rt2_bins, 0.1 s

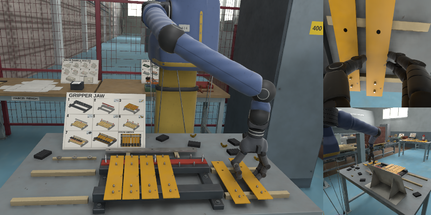R 861 88 46, 0 0 -100, 6 100 0, 52, tips 0 -39 176, 15 36 178, -15 36 178. Base. Camera 1698 -451 607, -94 17 -30, 17 98 5

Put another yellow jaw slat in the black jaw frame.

0 128 124 138 128 128 128 193 128 128 128 128 128 128 128 128 128 128 128 128
